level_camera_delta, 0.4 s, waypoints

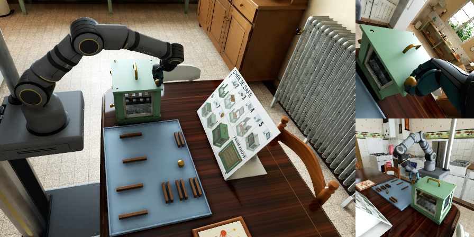R -32 662 928, 0 100 0, -47 0 88, 21, tips 13 21 104, 18 55 105, 3 54 105. Base. Camera 889, 6 69 72, 100 -8 0

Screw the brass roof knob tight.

R500500500501611500485t501512497i500492498m500496499 B500500500
